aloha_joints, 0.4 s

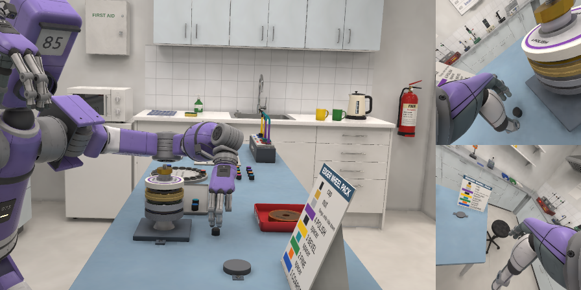R joints 38 132 45 114 -56 80 -132, 370 -198 364, 0 0 -100, 100 0 0, 96, tips 15 -12 123, 21 106 124, 4 106 125, -13 107 122. L joints 89 68 -46 99 104 -76 -40, 502 278 47, 0 0 -100, -41 91 0, 54, tips 15 -12 124, 24 -81 125, 6 -81 125, -10 -40 66. Torso joints 347. Base. Camera 1038 -720 427, -47 87 -17, 88 48 3
[1.557, 1.184, -0.801, 1.729, 1.813, -1.323, -0.703, 0.56, 0.015, -0.012, 0.124, 0.024, -0.081, 0.125, 0.006, -0.081, 0.125, -0.010, -0.040, 0.066, 0.656, 2.310, 0.780, 1.984, -0.972, 1.404, -2.307, 1.00, 0.015, -0.012, 0.123, 0.021, 0.106, 0.124, 0.004, 0.106, 0.125, -0.013, 0.107, 0.122, 0.347, 0.000, 0.000, 0.000]

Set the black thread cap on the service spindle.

[1.514, 1.196, -0.806, 1.740, 1.803, -1.278, -0.715, 0.45, 0.015, -0.017, 0.124, 0.024, -0.075, 0.125, 0.007, -0.076, 0.125, -0.010, -0.040, 0.066, 0.656, 2.311, 0.780, 1.984, -0.972, 1.404, -2.307, 1.00, 0.015, -0.012, 0.123, 0.021, 0.106, 0.124, 0.004, 0.106, 0.125, -0.013, 0.107, 0.122, 0.347, 0.000, 0.000, 0.000]
